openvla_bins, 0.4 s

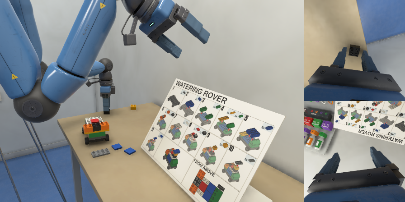R 93 -142 551, 77 51 37, -51 16 85, 94. L -241 33 1176, -3 95 32, -7 -32 94, 47. Base. Camera 449, 3 -95 -32

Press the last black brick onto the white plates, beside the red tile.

128 128 128 128 128 128 255 128 130 129 128 127 128 19 128 128 128
